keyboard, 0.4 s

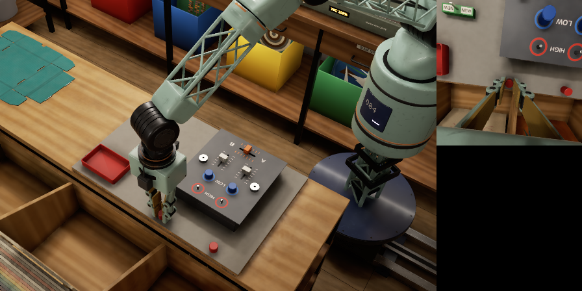R -114 1114 738, 0 100 0, 82 0 -57, 22. Base. Camera 1154, 3 75 66, 100 -4 0

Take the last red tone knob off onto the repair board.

> a1 f1 z13
